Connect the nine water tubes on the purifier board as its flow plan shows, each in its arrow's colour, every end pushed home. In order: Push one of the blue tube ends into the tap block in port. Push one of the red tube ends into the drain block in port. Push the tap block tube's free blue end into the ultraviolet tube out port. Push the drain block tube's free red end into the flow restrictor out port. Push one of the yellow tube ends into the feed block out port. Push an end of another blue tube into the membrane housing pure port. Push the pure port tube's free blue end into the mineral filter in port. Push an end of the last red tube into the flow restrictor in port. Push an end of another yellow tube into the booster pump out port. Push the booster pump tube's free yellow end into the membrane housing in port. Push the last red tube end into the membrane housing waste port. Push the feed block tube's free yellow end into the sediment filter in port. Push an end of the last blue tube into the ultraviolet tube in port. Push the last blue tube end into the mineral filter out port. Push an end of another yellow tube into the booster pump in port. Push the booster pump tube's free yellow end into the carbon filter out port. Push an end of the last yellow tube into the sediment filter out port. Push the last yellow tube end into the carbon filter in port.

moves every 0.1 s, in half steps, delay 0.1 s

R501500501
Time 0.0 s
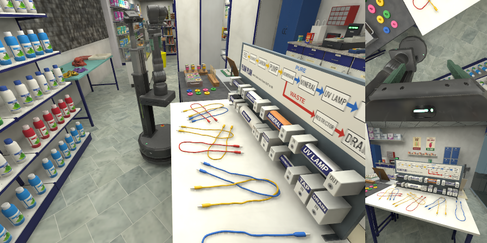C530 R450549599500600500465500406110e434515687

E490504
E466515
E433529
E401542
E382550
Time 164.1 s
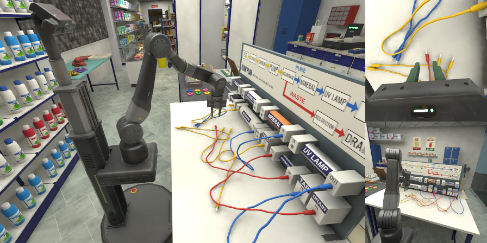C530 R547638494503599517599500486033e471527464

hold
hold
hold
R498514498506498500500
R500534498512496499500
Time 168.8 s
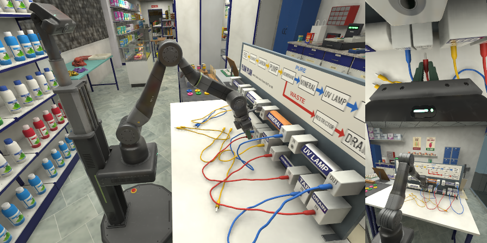C530 R582642440539592503507500400012e485533448

hold
hold
R498500500
R498500502
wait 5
R504498498500500496500
R510498499501502492500
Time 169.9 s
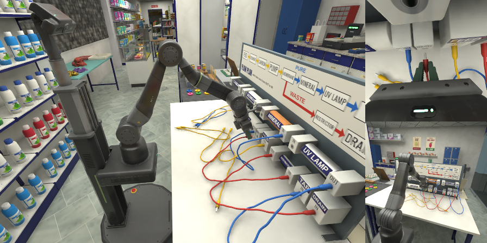C530 R583642441540592503507500400012e485533448

R512498501
R512498501
R512500501
R512500501
R514498501
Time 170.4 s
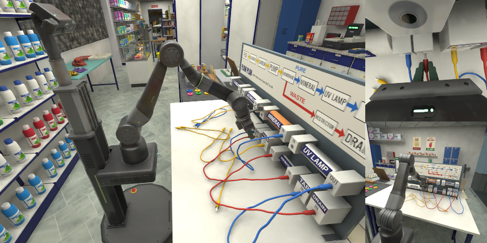C530 R586643441542591503506500400012e488534448

R514498501
R518498501
R520498501500500496500
R522500502
R526500502498500494500
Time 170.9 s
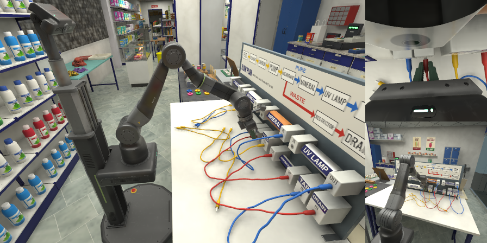C530 R588642441542591503506500400012e490536448

R528500502
R530500502500500494500
hold
hold
hold
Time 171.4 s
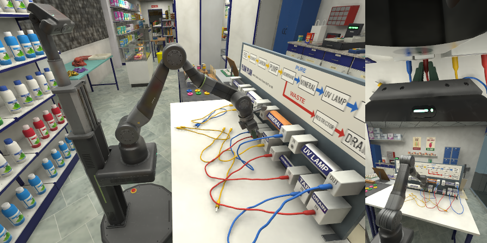C530 R589642441542591503506500400012e491537448

R526500502
R518500501
R510500501
R502498500
R494498500500500498500
hold
R494498500
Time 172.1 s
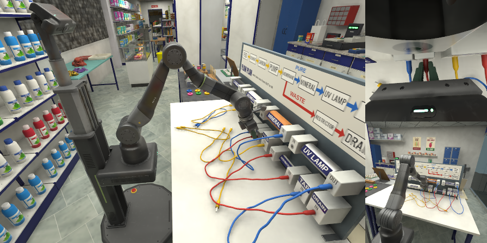C530 R589643441543590503507500400012e489535448

hold
hold
R494498500500502500518
hold
R494498500500500500500
hold
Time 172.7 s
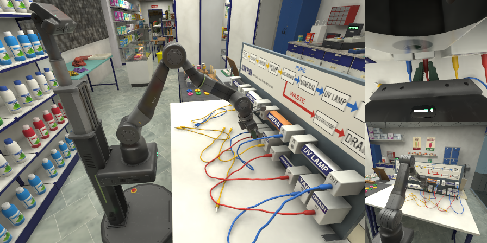C530 R589643441543590502506500400030e489535448

hold
hold
R492486499
R482466499
R476454498
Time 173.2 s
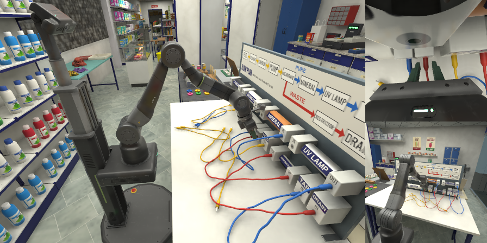C530 R587638441543590502506500400030e486533448

R478458498
R486470499
R492484499
R496492500
R496496500
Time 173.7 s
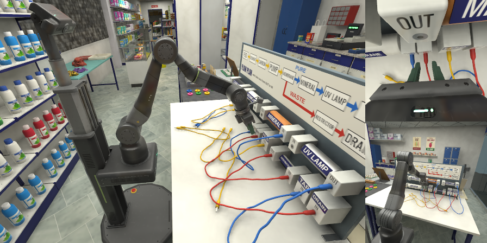C530 R584632441543590502506500400030e481530447

hold
hold
hold
R481498491500504500500
R457498481500510500500
R428496469500516502500
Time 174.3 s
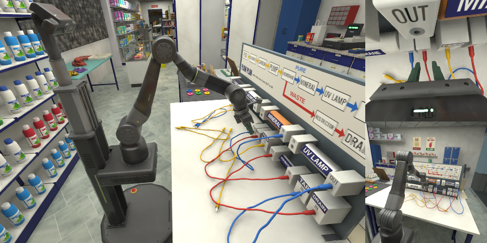C530 R578632438543590500501500400030e477528447

R407498459500520504503
R395498453500524504500
R387500448502528504500
R388500440502534506500
R392498432501540508500
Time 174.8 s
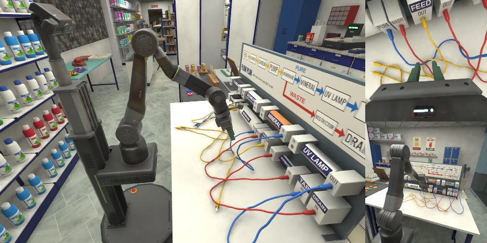C530 R548632423538592490474500404033e458520443

R407498423501548508500
R423500419501554508500
R445500418503558508500
R467500420504560506500
R485500423506560506500
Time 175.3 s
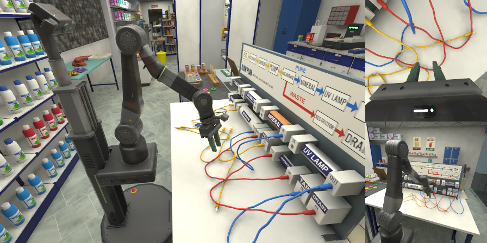C530 R532632401523595478428501430033e451518439

R497500426506560506500
R499500428506558506500
R499500428506558504500
R497500428506558502500
R495504425506556502500
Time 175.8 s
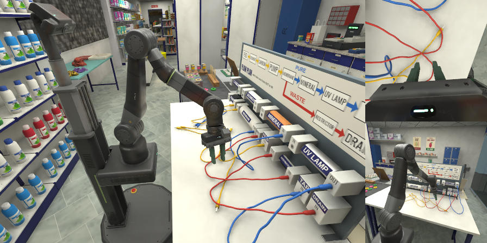C530 R532632383507597476403500474033e462522432

R493508423508556501500
R491512423508554501500
R487520425506548500500
R487528431506538498500
R489530453504522498500
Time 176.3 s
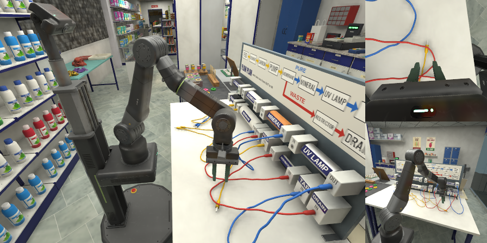C530 R530638362496598483402500521033e472528419

R492526475
R497514490
R496506496498500500500
hold
hold
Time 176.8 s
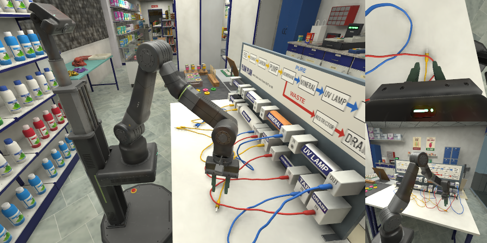C530 R529642358496598483403500524033e474530416

hold
hold
hold
R500498502
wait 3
R493514489492504501500
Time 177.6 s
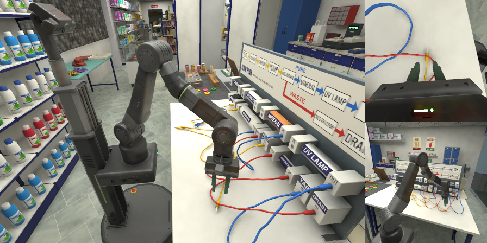C530 R529642357496598482403500525033e474530416

R486532473484510503500
R483550461478516506500
R481558459475516508500
R486554473484510505500
R493540489492506501500
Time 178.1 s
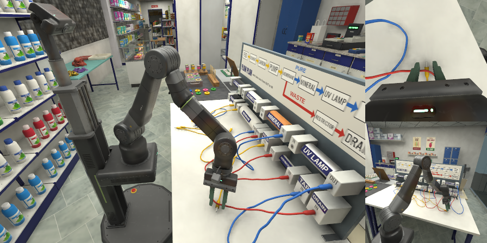C530 R525655349488594468406500535033e483536411

R499524508
R506512522
R508504529
R510500529
R508500527
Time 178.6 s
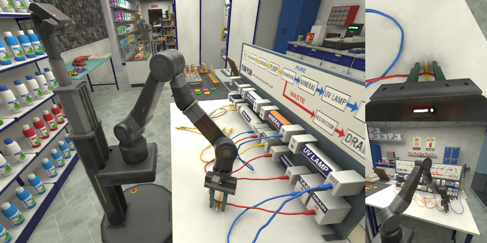C530 R527659354487593466407500537033e486537413

R505502520
R501500512
hold
hold
R500500502500500500467
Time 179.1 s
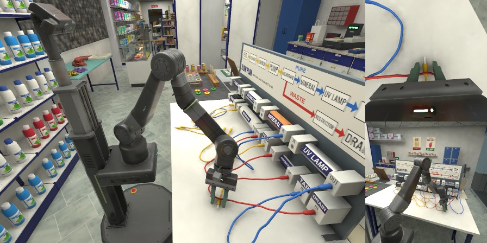C530 R528659356487593466407500536033e486537414

hold
hold
hold
hold
hold
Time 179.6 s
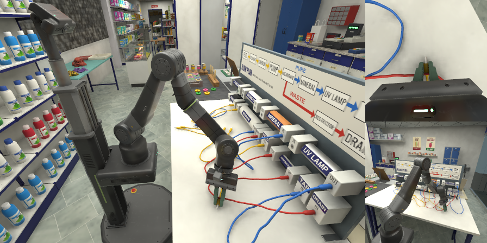C530 R528659356487593466407500537012e486537414

hold
hold
R498500502500500500510
R498500502500500500509
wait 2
R498500500
hold
R500500504
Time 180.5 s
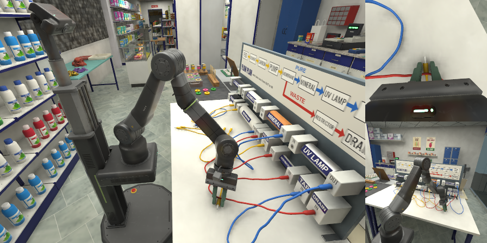C530 R528659357487593466407500536021e486537414

R503500514
R505500516
hold
R500500506500500500479
hold
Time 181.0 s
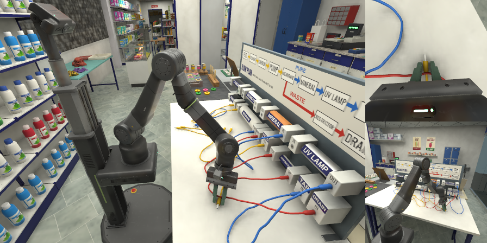C530 R529659358487593466407500537021e487537416

hold
hold
hold
hold
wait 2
R496480502
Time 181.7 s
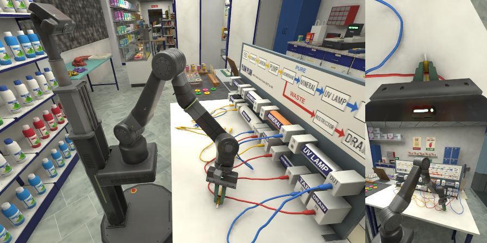C530 R529659359487593466407500537012e487537416

R486460501502504498500
R452456497500516498500
R420462498500528500500
R408470522500526502500
R416476550500518502500
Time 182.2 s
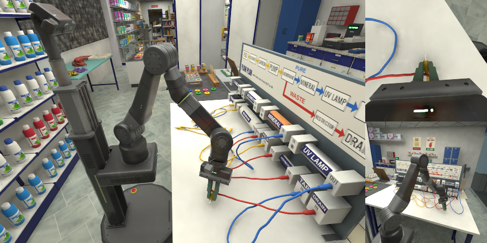C530 R514650360482593469414500551012e475529418

R444480582500502500500
R473480604500488500500
R488478611500478500500
R496474610502472500500
R503464606502466500500
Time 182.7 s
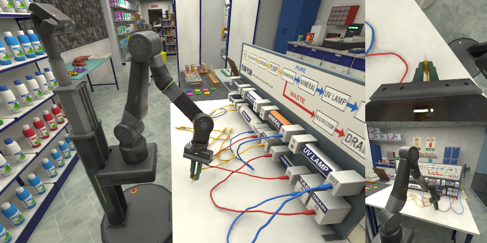C530 R506644387486593467409501540012e460521434

R509454603502458500500
R518444593502452500500
R526436584502448500500
R531432574500446502500
R533432568500444500500
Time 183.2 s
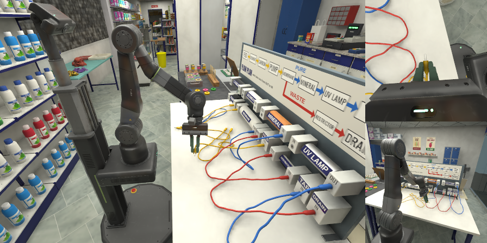C530 R510630409500593464400500502012e440516443

R534434564502444500500
R534440562502444500500
R538448559500444500500
R542454555500444500500
R547462551502446500500
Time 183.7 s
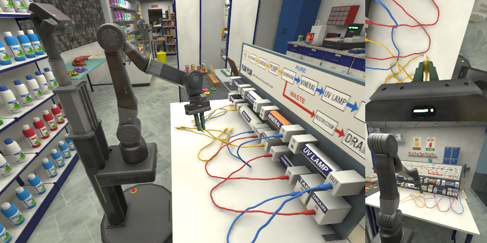C530 R520614426518593468413500450012e429515442

R549470549502446500500
R551476548500446500500
R551478546500446500500
R551478544500444500500
R551480544500444500500
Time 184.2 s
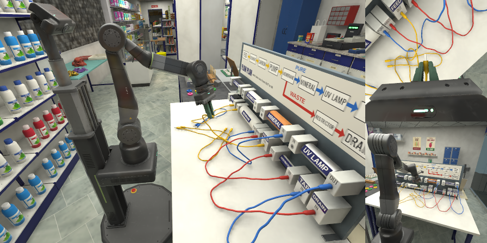C530 R534606440531593482450500413012e432515443

R553482546500446500500
R559482546502448500500
R581492546502458498500
R603504545500470496500
R613510546500478496500
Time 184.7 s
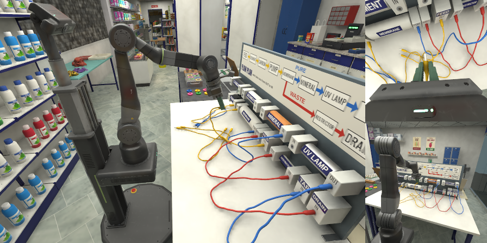C530 R556603454537593498496500400012e448517448

R609510542500482496500
R592516528500486498500
R571520517500492498500
R548518507
R528514502
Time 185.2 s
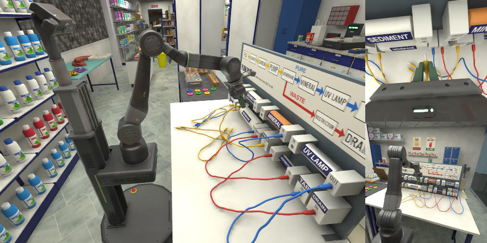C530 R580608461538593502507500400012e470525453

R514510499
R506504500
R502500500
hold
hold
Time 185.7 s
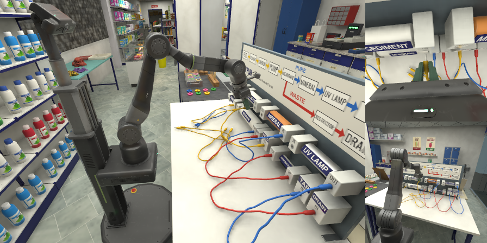C530 R582610461538592502507500400012e472526454

hold
hold
hold
R498498498
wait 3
R504500498
R510500497500498502500
R514500499500498504500
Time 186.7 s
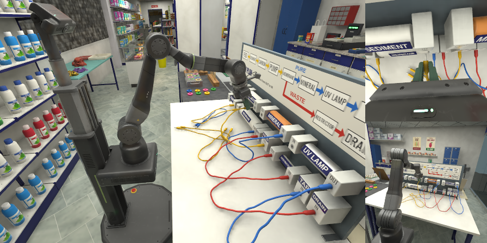C530 R583610460538593502507500400012e474527454

R514498499
R514498499500500502500
R514498499
R516498499
R520500499500502496500
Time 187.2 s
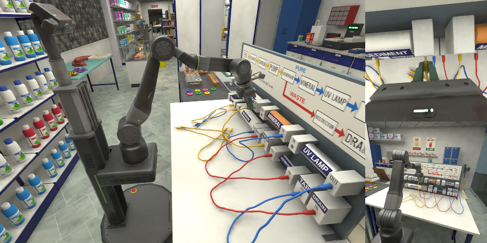C530 R587610461535594502508500400012e478529454

R520500499500502494500
R524500500500500494500
R528502500
R530502500
hold
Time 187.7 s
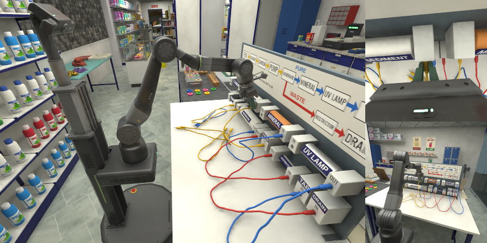C530 R589610461535594502508500400012e480531455

R526502500501500492500
hold
hold
R518502499
R508500499500500494500
R500500498
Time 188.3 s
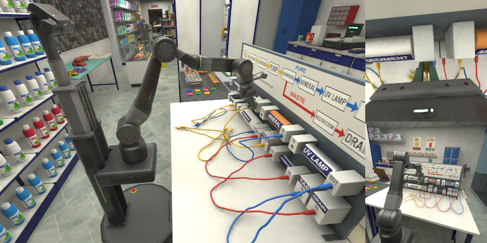C530 R589610461536593502507500400012e480530455

R494498498
R492498497
hold
hold
R494498498500500500518
hold
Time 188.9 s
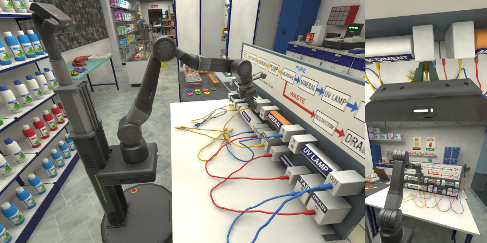C530 R589610461538593503508500400012e478529454

hold
R492498497
hold
hold
R494488500
R486466499
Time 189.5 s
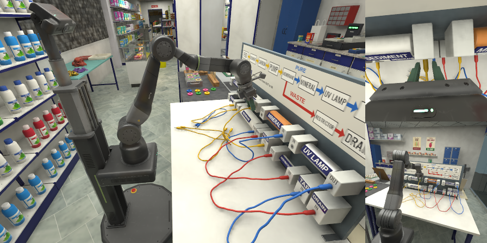C530 R588610461537593503508500400030e477528454

R480452499
R480456499
R486470497
R492484497
R496490500
